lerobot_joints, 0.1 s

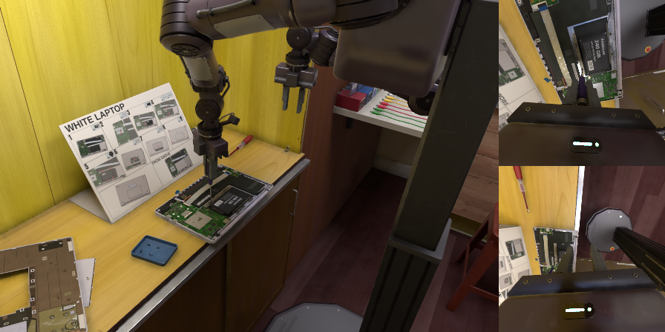R joints -21 5 -12 132 -1 -110 94, 322 -172 1047, 0 -1 -100, -99 -16 0, 32. L joints 74 7 -123 68 -52 -3 -136, 460 47 880, 0 0 -100, -94 35 0, 15. Torso joints 936. Base. Camera -99 800 1501, 42 -73 -54, -85 -52 5
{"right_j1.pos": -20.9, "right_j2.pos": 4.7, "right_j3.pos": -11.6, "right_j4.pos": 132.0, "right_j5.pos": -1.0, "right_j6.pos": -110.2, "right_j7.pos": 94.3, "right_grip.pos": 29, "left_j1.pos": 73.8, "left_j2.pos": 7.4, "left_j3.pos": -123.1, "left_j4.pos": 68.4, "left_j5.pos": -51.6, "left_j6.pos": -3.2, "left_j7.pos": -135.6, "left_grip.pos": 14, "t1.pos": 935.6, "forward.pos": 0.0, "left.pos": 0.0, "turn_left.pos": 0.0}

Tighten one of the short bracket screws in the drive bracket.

{"right_j1.pos": -21.0, "right_j2.pos": 4.8, "right_j3.pos": -11.6, "right_j4.pos": 131.9, "right_j5.pos": -1.0, "right_j6.pos": -110.1, "right_j7.pos": 94.3, "right_grip.pos": 29, "left_j1.pos": 70.2, "left_j2.pos": 9.6, "left_j3.pos": -116.3, "left_j4.pos": 67.4, "left_j5.pos": -55.5, "left_j6.pos": -7.5, "left_j7.pos": -115.2, "left_grip.pos": 0, "t1.pos": 935.7, "forward.pos": -0.1, "left.pos": 0.1, "turn_left.pos": 0.0}
